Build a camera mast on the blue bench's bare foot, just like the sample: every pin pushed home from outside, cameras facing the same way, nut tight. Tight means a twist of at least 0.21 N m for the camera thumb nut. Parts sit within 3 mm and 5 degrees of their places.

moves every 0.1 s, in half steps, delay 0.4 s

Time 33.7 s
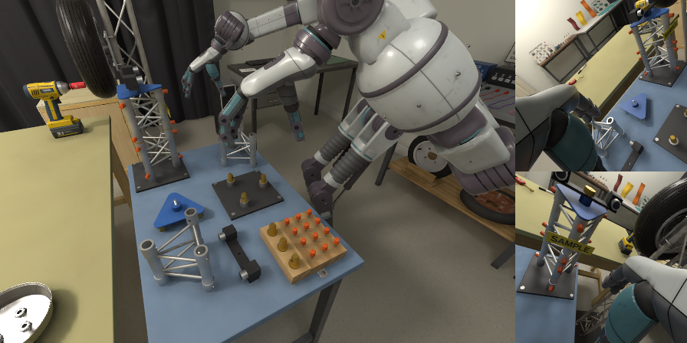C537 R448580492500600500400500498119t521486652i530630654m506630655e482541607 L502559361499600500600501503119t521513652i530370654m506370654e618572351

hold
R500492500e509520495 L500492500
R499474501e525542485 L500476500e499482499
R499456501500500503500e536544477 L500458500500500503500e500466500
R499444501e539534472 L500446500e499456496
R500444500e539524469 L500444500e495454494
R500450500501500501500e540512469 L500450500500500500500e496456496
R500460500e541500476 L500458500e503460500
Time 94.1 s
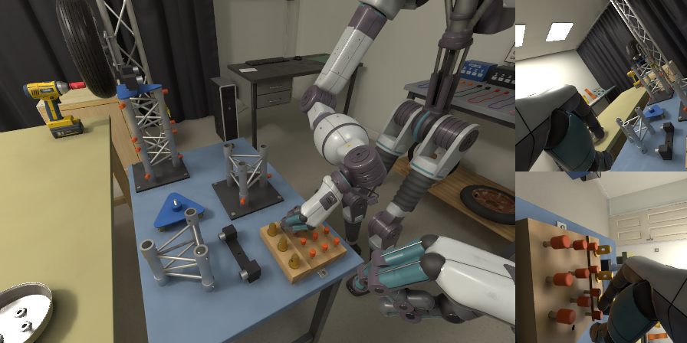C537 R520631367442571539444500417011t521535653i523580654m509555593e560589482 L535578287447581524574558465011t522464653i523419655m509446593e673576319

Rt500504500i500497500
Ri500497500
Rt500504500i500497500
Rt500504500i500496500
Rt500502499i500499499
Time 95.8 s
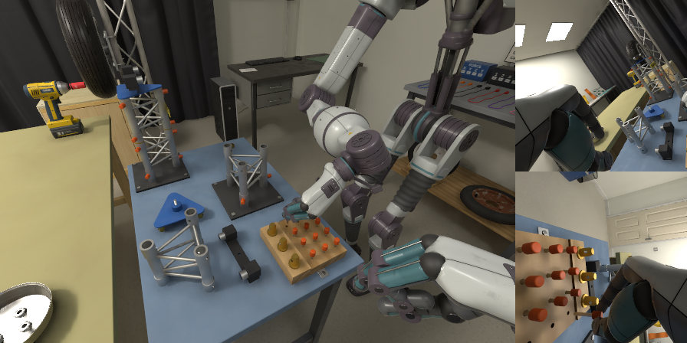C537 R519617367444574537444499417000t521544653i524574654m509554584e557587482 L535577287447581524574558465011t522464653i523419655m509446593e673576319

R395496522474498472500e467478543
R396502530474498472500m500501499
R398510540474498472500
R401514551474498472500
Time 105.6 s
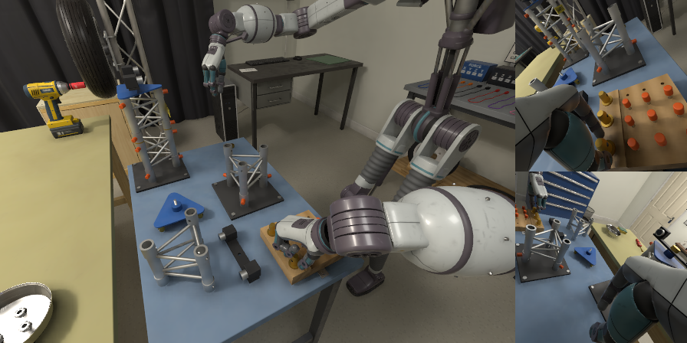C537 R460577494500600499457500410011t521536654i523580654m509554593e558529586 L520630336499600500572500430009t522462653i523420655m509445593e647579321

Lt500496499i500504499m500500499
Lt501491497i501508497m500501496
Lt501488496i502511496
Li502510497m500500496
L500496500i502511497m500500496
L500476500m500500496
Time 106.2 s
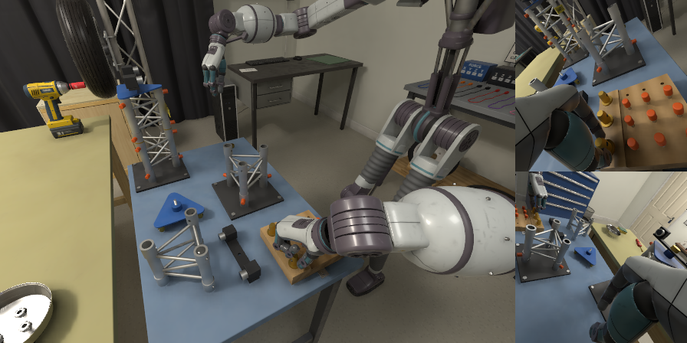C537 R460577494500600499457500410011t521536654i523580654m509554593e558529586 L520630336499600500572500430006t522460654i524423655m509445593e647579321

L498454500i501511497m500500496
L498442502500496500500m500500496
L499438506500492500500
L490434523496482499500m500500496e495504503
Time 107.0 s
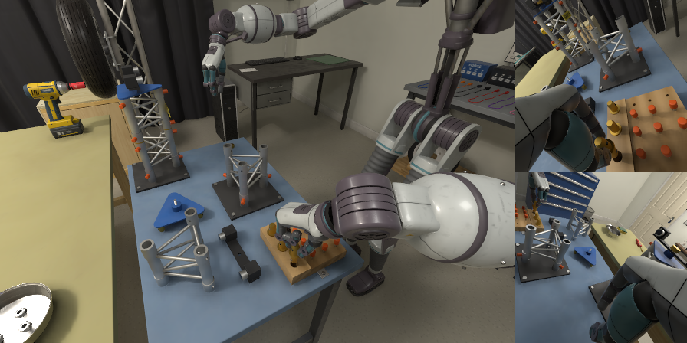C537 R460577494500600499457500410011t521536654i523580654m509554593e558529586 L519618337499600499574500433003t522458653i524424654m509446583e647577318

L459448579496464499500e436528559
L456450582496464499500
L456448582498464502500
L456450584500464502500
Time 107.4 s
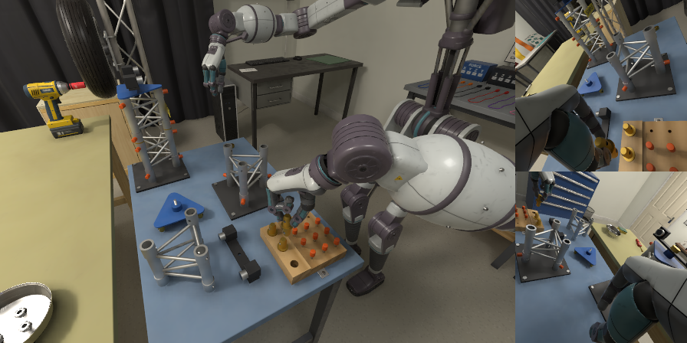C537 R460577494500600499457500410011t521536654i523580654m509554593e558529586 L513603350500600494589497455004t522459653i524424654m509445579e639583327

L454452584502464500500
L452452583502464500500
L452454582502466502500e419494562
L455460580503466505500e424476520
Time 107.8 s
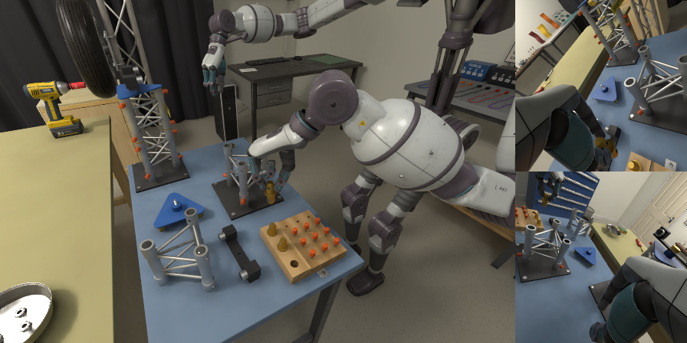C537 R460577494500600499457500410011t521536654i523580654m509554593e558529586 L503591367502600493598497482004t522458653i524424654m509445579e623588342

L456472574505468505500e429464489
L467498551505474505500e455472481
L481522529503482505500e482486483
L494534513504492503500e506500489
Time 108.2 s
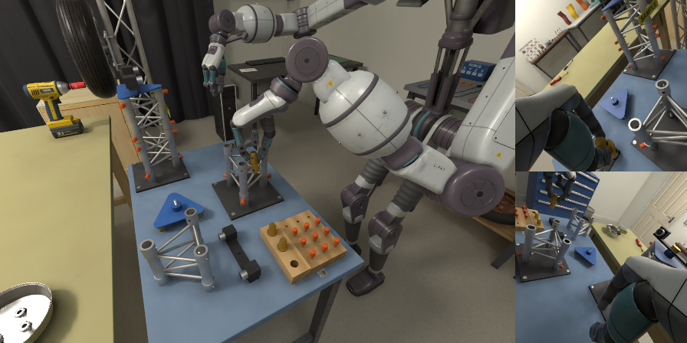C537 R460577494500600499457500410011t521536654i523580654m509554593e558529586 L494582383503600496600497506004t522458653i524424654m509445579e609588353

L499530504
L500518500
L500508500500500500500
hold
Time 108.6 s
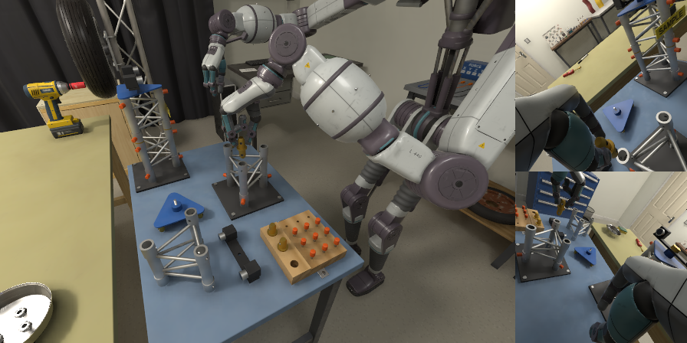C537 R460578494501600499457500410011t521536654i523580654m509554593e558529586 L487581395500600499597500526004t522458653i524424654m509445579e599582351

hold
L502502500501502504500
L504504503501502508500
L504504501
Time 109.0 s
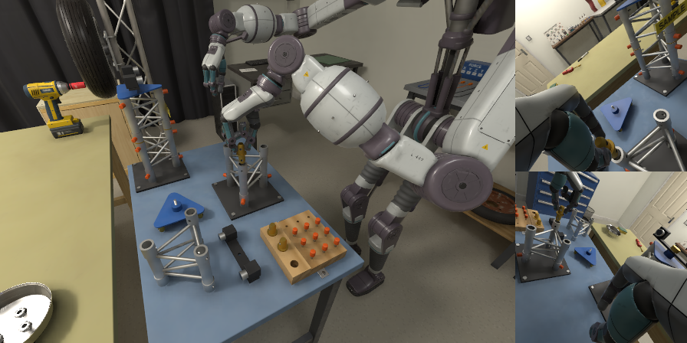C537 R460577494500600499457500410011t521536654i523580654m509554593e558529586 L487585396500600500596500527004t522458653i524424654m509445579e601583350

L502504500
L500510500
L500516500
L500510498
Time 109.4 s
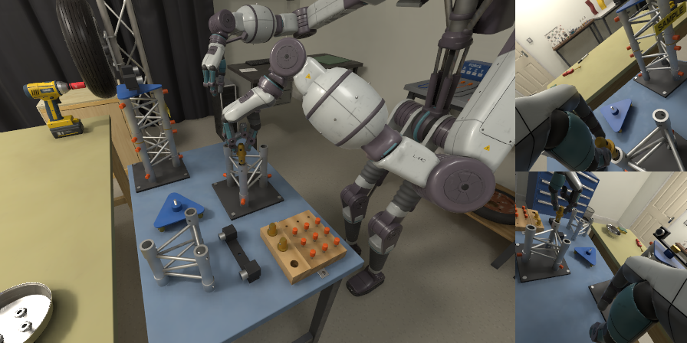C537 R460577494500600499457500410011t521536654i523580654m509554593e558529586 L487586396497600500597503526004t522458653i524424654m509445579e603584350

hold
L500500500
hold
hold
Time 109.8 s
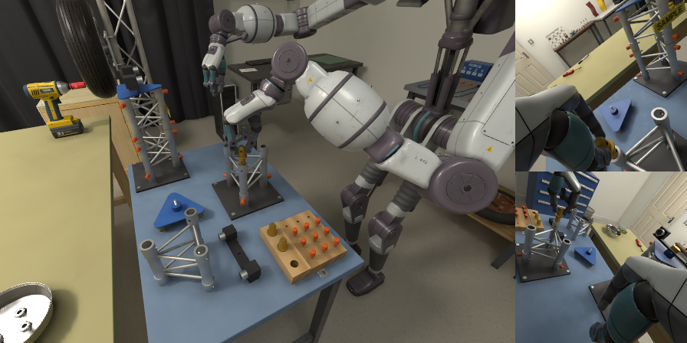C537 R460577494500600499457500410011t521536654i523580654m509554593e558529586 L487588396496600500597503526004t522458653i524424654m509445579e604585350

hold
hold
hold
L500508500
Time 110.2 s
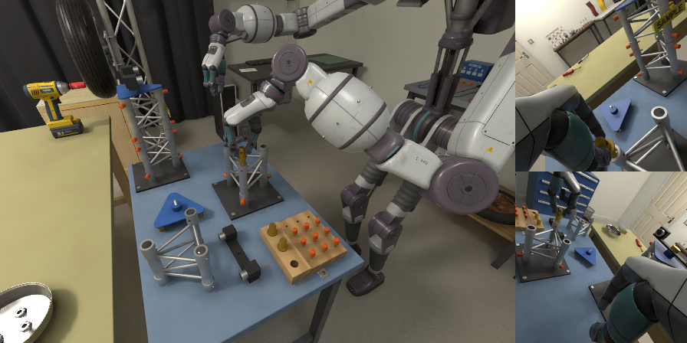C537 R460577494500600499457500410011t521536654i523580654m509554593e558529586 L487589396496600500597503526004t522458653i524424654m509445579e604585350

L500516500
L500522500500502502500
L500522500
L502520500
L502514500
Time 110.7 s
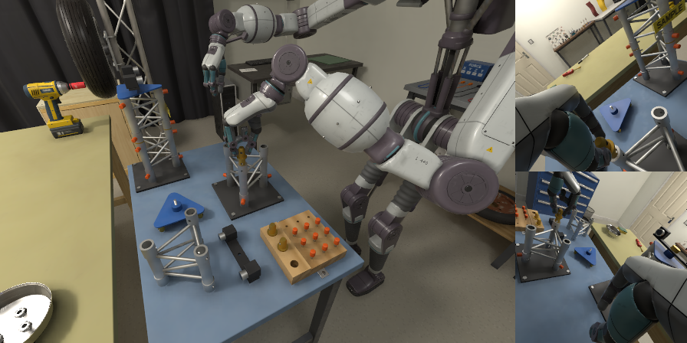C537 R460577494500600499457500410011t521536654i523580654m509554593e558529586 L487590396496600500597503526004t522458653i524424654m509445579e605585350

hold
hold
hold
hold
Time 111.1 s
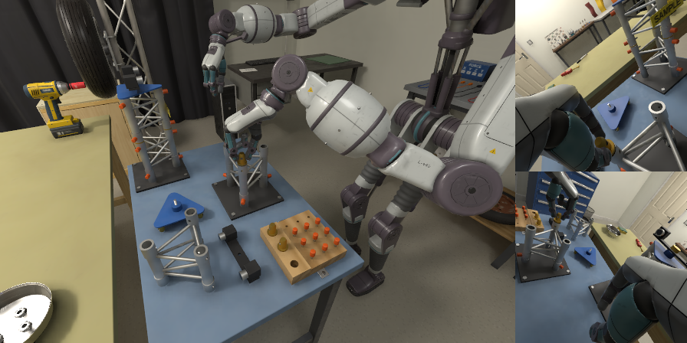C537 R460577494500600499457500410011t521536654i523580654m509554593e558529586 L487594396496600500597504525004t522458653i524424654m509445579e608586350

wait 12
Lt501495499i501507499
Lt500499500i500501500
Lt500501500i500499500
hold
Lt500501500i500499500
Lt500501500
Lt500505500i499496500
Lt500507500i499494499m500501506
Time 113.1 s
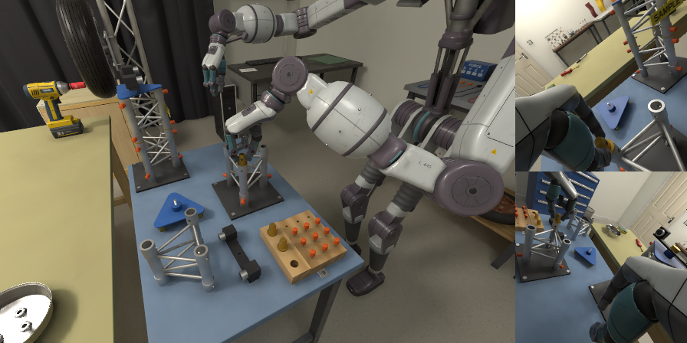C537 R460577494500600499457500410011t521536654i523580654m509554593e558529586 L487594396495600500597504525005t522459653i523422655m509445579e608586350

Li499495499m500501505
Li500498500m500502509
L500490500m500500509
L500464500
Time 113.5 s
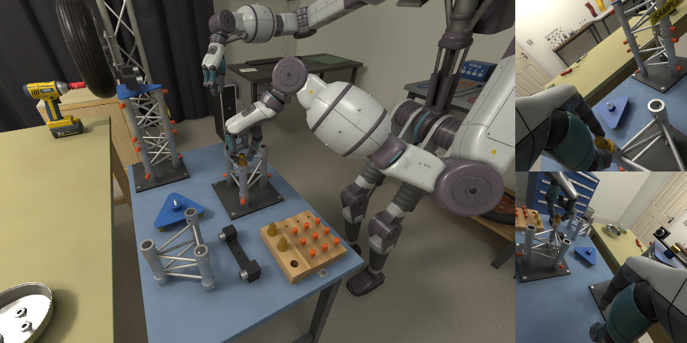C537 R460577494500600499457500410011t521536654i523580654m509554593e558529586 L487595396495600500597504525010t522462653i523420655m509445579e608586350

L501448494500504500500
L507450481500512498500m500499502e487480468
L519478458501522496500
L531520436501530494500
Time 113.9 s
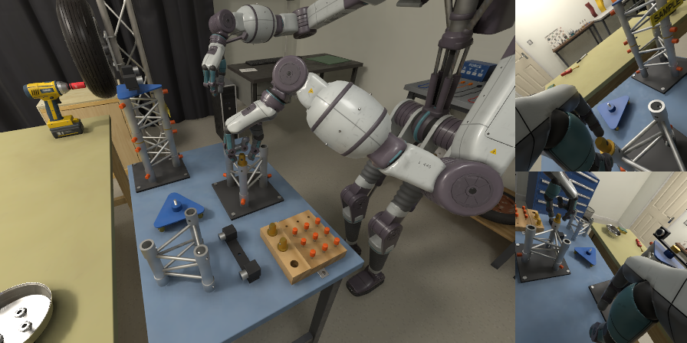C537 R460577494500600499457500410011t521536654i523580654m509554593e558529586 L487591396495600500597504525015t521467653i523416655m509446591e607586350

L539554421501534494500
L541564420501536496500
L542564428500538498500
L541566434500538498500
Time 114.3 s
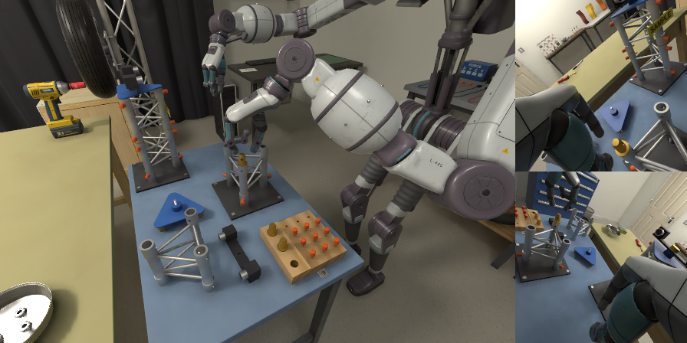C537 R460578494500600499457499410011t521536654i523580654m509554593e558529586 L491587388498600500599502510016t522467653i523416655m509445592e609582339

L538568439502538498500
L535572443502538500500
L530574452502536500500
L524578465502532500500
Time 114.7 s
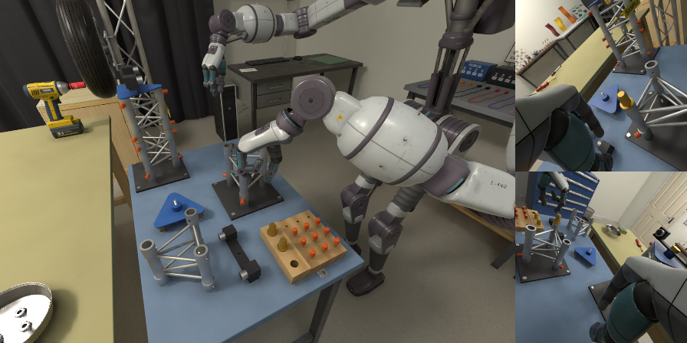C537 R460577494500600499457499410011t521536654i523580654m509554593e558529586 L499599374499600500599500485016t522467653i523416655m509445593e622579326

L514574478500524500500
L506564489500512500500
L501552496
L502542500
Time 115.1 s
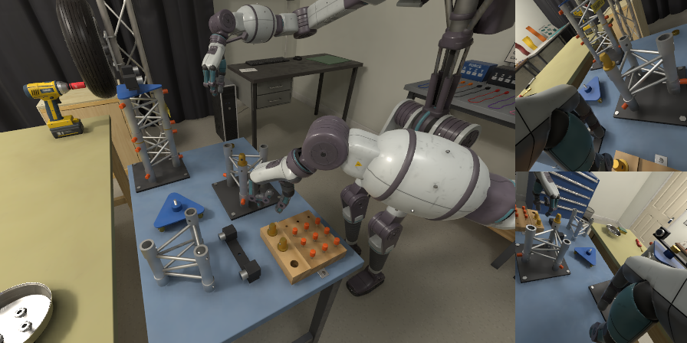C537 R460577494500600499457499410011t521536654i523580654m509554593e558529586 L506614363500600500591500459016t521467653i523416655m509445593e635573314

L502528500500500500500
L500514498
hold
hold
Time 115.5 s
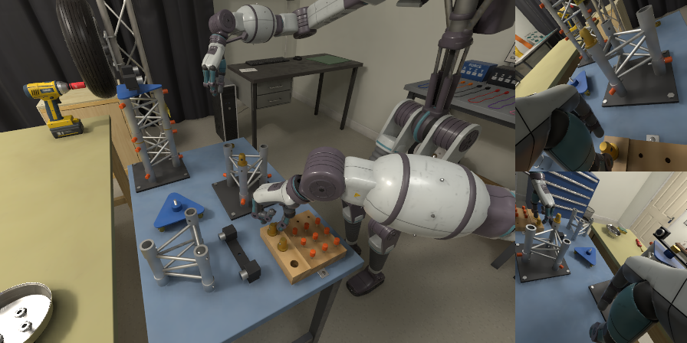C537 R460577494500600499457500410011t521536654i523580654m509554593e558529586 L507627361500600500587500451016t521467653i523416655m509445593e637573314

hold
L502500500t500498500i500503500
Lt500496500i500504500
Li500504500
Lt500497500i501505500
Lt500497500i501505500
